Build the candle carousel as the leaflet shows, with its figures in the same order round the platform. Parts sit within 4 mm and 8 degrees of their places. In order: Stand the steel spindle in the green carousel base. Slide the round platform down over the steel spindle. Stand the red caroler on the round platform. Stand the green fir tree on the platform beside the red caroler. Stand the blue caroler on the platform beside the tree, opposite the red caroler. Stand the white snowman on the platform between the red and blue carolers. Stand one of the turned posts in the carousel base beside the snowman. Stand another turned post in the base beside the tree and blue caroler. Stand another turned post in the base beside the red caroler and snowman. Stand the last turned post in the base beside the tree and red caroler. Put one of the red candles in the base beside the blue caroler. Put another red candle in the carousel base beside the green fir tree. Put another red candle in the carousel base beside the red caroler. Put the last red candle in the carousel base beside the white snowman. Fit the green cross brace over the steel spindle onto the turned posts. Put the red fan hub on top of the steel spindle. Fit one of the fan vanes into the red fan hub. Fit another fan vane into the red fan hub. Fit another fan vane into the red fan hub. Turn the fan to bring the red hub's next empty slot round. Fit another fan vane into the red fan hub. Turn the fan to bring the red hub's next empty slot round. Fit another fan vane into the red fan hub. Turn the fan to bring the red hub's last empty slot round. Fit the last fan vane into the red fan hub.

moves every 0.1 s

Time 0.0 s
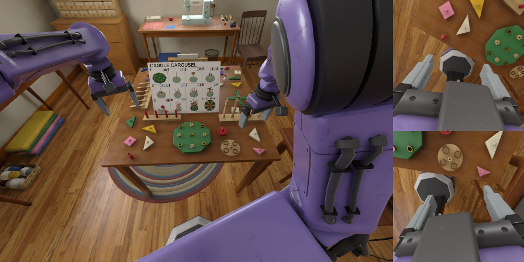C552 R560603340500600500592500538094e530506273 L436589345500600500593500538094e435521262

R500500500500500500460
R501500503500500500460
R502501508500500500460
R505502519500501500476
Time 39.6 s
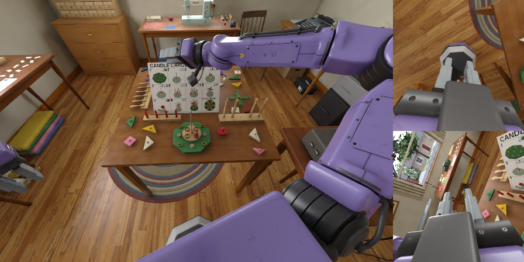C552 R476556376414525544547571552027e590526304 L394593279500600501561500579027e374559200

R476508459476478498500e487500508
R483517460474481491500e487500507
R491525463474484485500e486500507
R500531467474488479500e486500507
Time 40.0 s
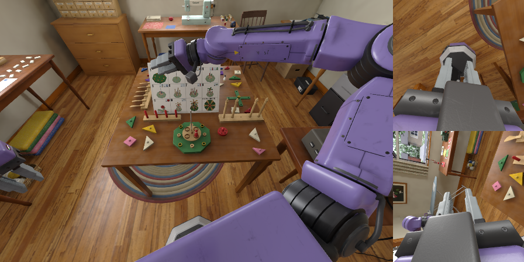C552 R469561362409541513542582540027e586525306 L394593279500600501561500579027e374559200

R509537473475492474500e486500507
R518540479477497469500e486501508
R526541486479503466500e486501508
R533540494483508463500e486501507
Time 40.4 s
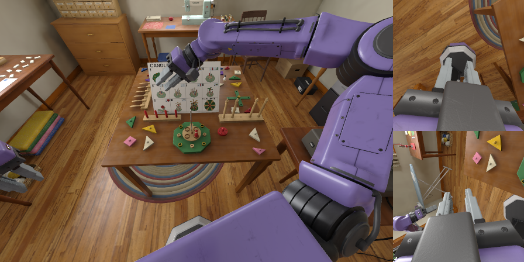C552 R473572356424564497562575524027e582526308 L394593279500600501561499579027e374559200

R539538502487513462500e486501507
R543533510491517461500e487502507
R546527517496521462500e487502507
R548521523500525464500e487502506
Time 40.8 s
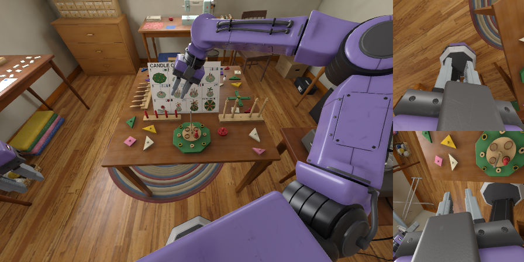C552 R488584358459591498591541501027e579526311 L394594279500600501561499579027e374559200

R549514528504527466500e488502505
R548507530508528469500e488502505
R546500531511528471500e489502505
R543495532514528474500e490502504
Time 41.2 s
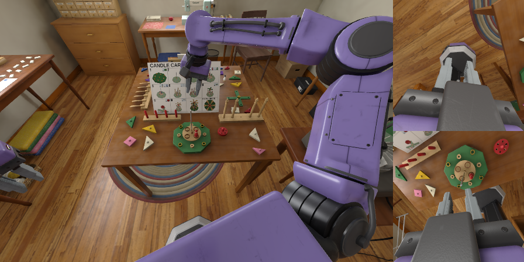C552 R502586367493599512596510475027e575527312 L394593279500600501561499579027e374559200

R540490531516527477500e490502504
R537487530517526480500e491501503
R533484527518524483500e492501503
R529482524518522486500e493501503
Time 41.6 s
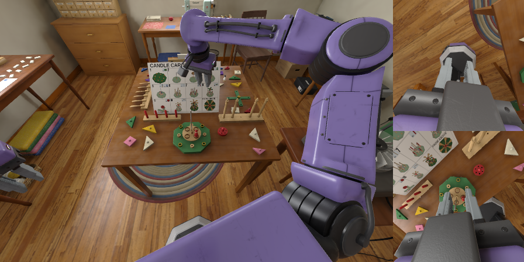C552 R514582376520594528586497450027e573528313 L394593279500600501561499579027e374559200

R525482522517519488500e494502503
R521482519516516490500e494502503
R518484516514514492500e495501502
R514486513512511493500e496501502
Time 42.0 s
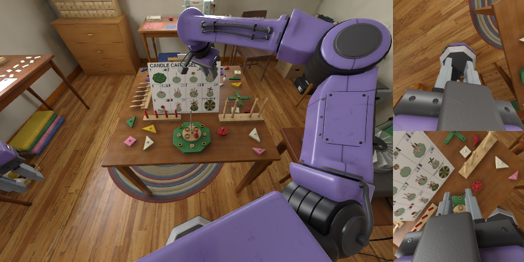C552 R521577382535586538576498435027e571528314 L394593279500600501561499579027e374559200

R511488510510509495500e496501501
R508491506507506496500e497501501
R505494504
hold
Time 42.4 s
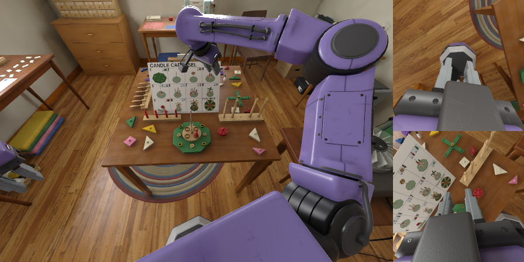C552 R523574384541581541571500430027e570529315 L394593279500600501561499579027e374559200

hold
hold
hold
B500500504
B500500513
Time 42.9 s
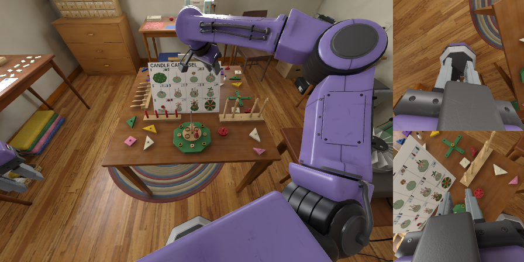C552 R523574385541581541571500429027e570529314 L394593279500600501561500579027e373559200

L500500500 B500500525
R498500499 B500500536
L499501499 B500500545
B500500554
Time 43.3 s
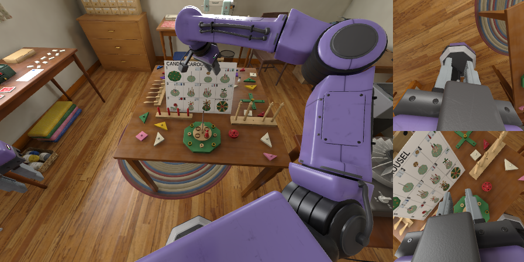C552 R523574384541581541571500429027e572529313 L394593279500600501561500579027e373559202

R499500500 L499500498 B500500562
R499499500 B500500569
B500500574
R498499499 B500500578
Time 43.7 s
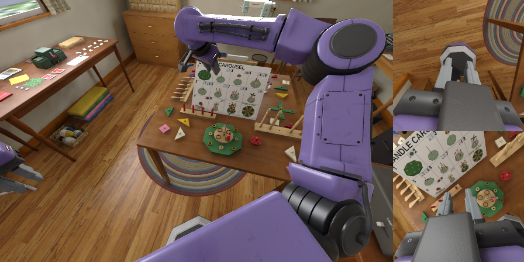C552 R523574385541581541571500429027e570529315 L394593278500600500561500579027e374559199

B500500581
B500500582
B500500581
B500500578
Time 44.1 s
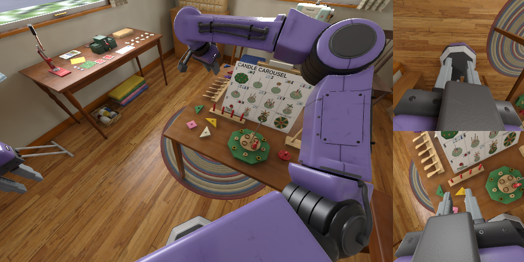C552 R523574384542581541571500429027e569528315 L394593278500600501561499579027e374559199

B500500574
R501500500 B500500569
B500500562
B500500554
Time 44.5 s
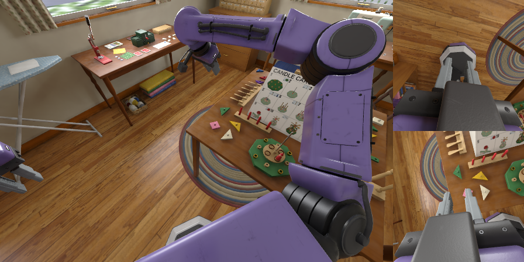C552 R523574385542581541571500429027e571528314 L394593278500600501561499579027e374559202

R502500500 B500500546
L501500501 B500500536
B500500525
R502500500 B500500514
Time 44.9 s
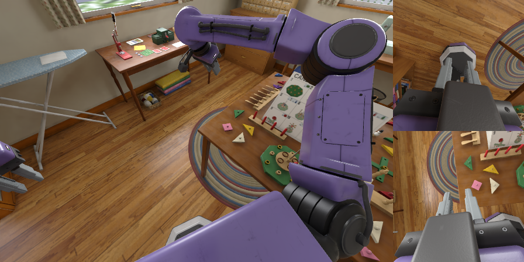C552 R523574385542581541571500429027e570528314 L394594279500600501561499579027e374559200

R503500500 L502500502 B501500506
B507500504
L501500501 B516500508
B526500514
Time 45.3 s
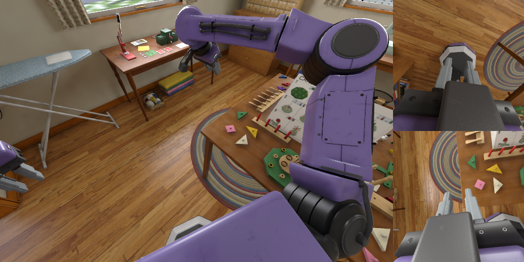C552 R523574385541581542571500430027e570529314 L394593279500600501561499579027e373559200

B535501520
B544501525
R497501502 B551501528
L499500500 B557502530
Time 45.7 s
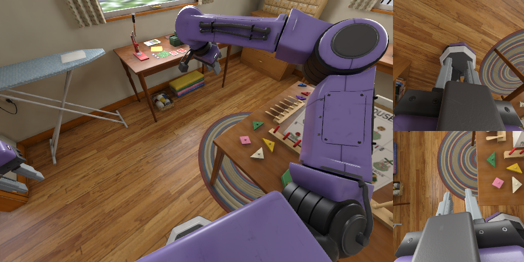C552 R523574385541581542571500429027e572528311 L394593279500600501561499579027e374559199

B562502535
B566502537
B569502539
B571503541
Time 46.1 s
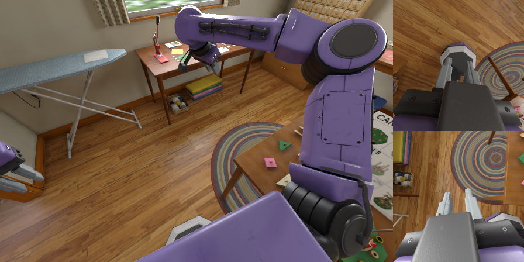C552 R523574385541581541571500429027e572528310 L394593278500600501561500579027e375559198

B571503541
B570503539
B568502537
B565502535
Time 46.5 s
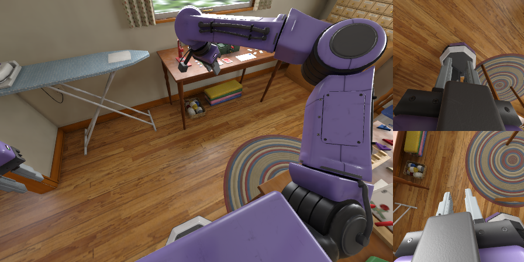C552 R523574384542581541571500429027e572528310 L394593278500600501561499579027e375559198

B561502534
B555502532
B548502527
B540501522
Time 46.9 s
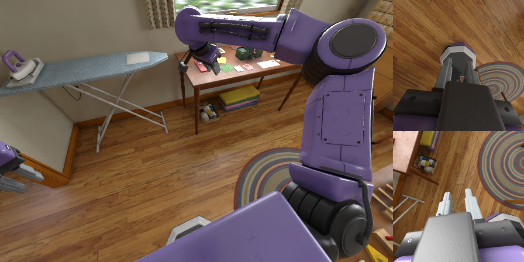C552 R523574384542581541571499429027e570528314 L394594278500600500561500579027e374559199

B532501516
R503499498 L502499499 B523501512
R503499498 B514501508
B506500502
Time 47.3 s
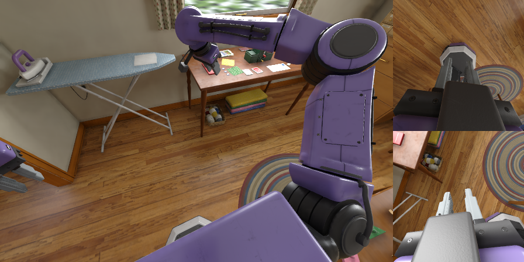C552 R523574384542581541571499429027e570528314 L394594279500600500561500579027e374559199

B504500495
B507500488
B513500480
R500502503 L500501503499500500500 B519500471
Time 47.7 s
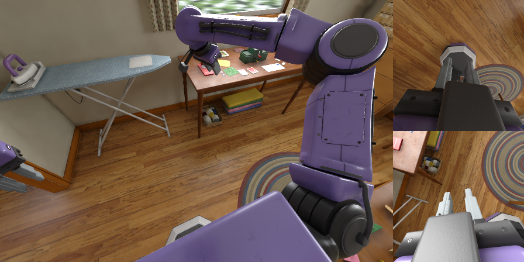C552 R523574385541581542571500429027e570529316 L394593279500600501561499579027e373559201

R500502503500501500500 L500501504 B525500462
B530499454
R502501501 B534499447
R502501501 B538498441
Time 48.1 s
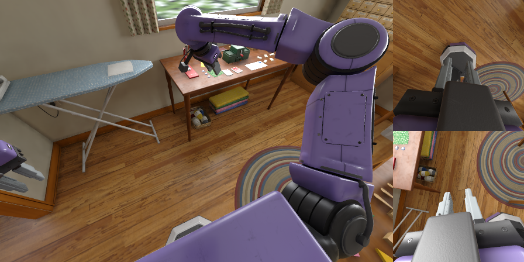C552 R524574385542581542570500429027e570528315 L394593279500600500561500579027e374559200

B542498435
R501501501 L500500502 B546497429
B549496424
B552496420
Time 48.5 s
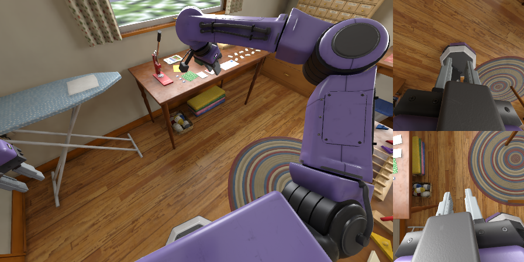C552 R524574384542581541570500429027e569528314 L394594279500600500561500579027e376558194

B554496419
R502500500 B556495417
B557495414
L502499501 B558495415
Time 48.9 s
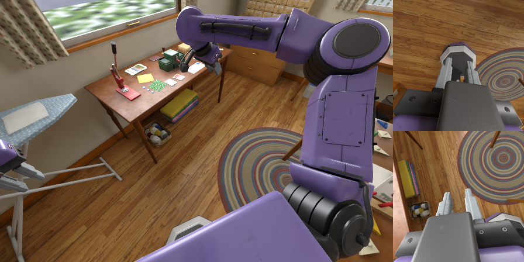C552 R524574384542581541570500429027e569528313 L394594279500600500561500579027e376558193

L502499501 B558495415
B557495415
B556495418
B555495421
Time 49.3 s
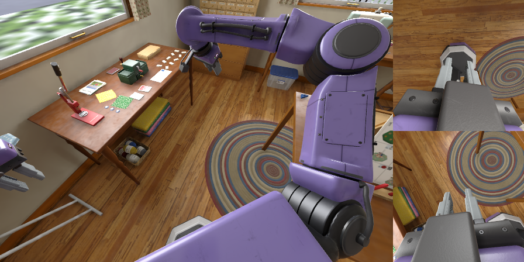C552 R524574384542581541570500429027e569528313 L394593279500600500561500579027e376558194

B553495423
B550496427
R501500500 B547496433
L501499498 B544497437
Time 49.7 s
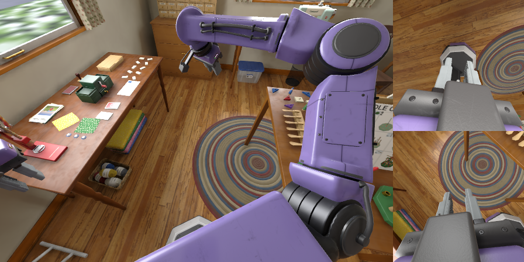C552 R524574384542581541570500429027e569528313 L394593279500600500561500579027e375558195

B540497442
B536497448
R500499499 B532498454
B527498463
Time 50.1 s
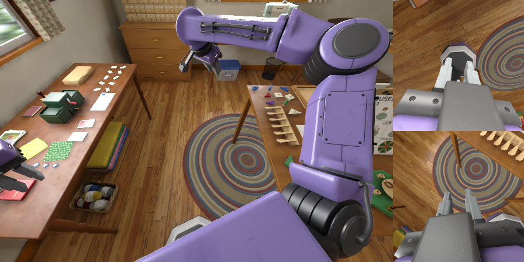C552 R524574384542581541570500429027e570528313 L394593279500600500561500579027e374558197

L500500498 B521498470
R499499498 B516499476
B511499485
R498499498 L500499497 B506499492
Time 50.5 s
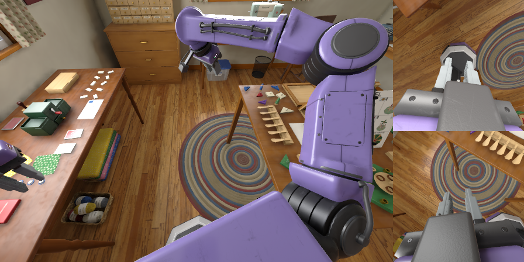C552 R524574384542581541570500429027e570528314 L394593279500600500561500579027e374558199

hold
hold
hold
L500500500
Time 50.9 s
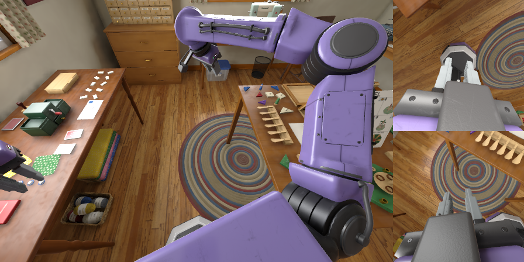C552 R523574384542581541570500429027e570528315 L394593279500600500561500579027e374559200

hold
hold
hold
hold
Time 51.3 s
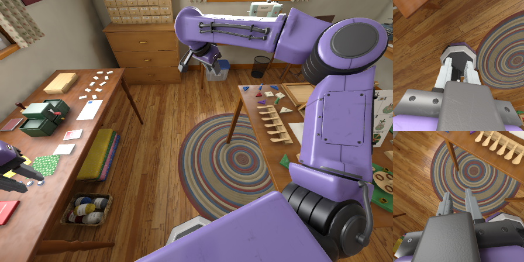C552 R523574384542581541570500429027e570528314 L394593279500600500561500579027e374559200

B501500499
B505500495
B513500488
B522500481
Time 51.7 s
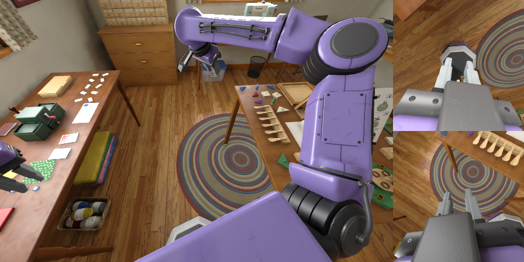C552 R523573385542581542570500429027e569528315 L394593279500600501561500579027e374559199

B531500475
L500501504 B539499469
R500501502 B547499460
B553498453
